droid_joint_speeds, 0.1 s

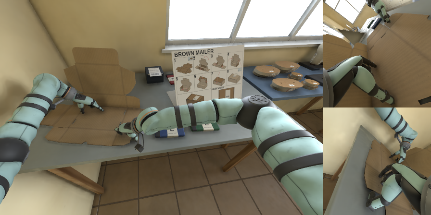R joints 98 31 -87 97 68 -42 50, 490 127 2, 5 13 -99, 42 90 14, 29, tips 13 11 91, 13 69 91, 5 36 63. L joints 69 45 -15 43 119 -112 -49, 651 329 11, 9 0 -100, -12 99 -1, 60, tips 13 11 103, 13 -87 104, 5 -37 62. Torso joints 144. Base. Head -3 30. Camera 216 -6 456, 71 -4 -70, -5 -100 1

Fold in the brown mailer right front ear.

[0.00, -0.05, 0.00, -0.04, -0.01, -0.01, 0.02, 0.64, 0.000, 0.000, 0.000, 0.000, 0.000, 0.000, 0.000, 0.000, 0.000, 0.00, 0.00, 0.00, 0.00, 0.00, 0.00, 0.00, 0.43, 0.000, 0.000, 0.000, 0.000, 0.000, 0.000, 0.000, 0.000, 0.000, 0.000, 0.000, 0.000, 0.00, 0.00, 0.00]
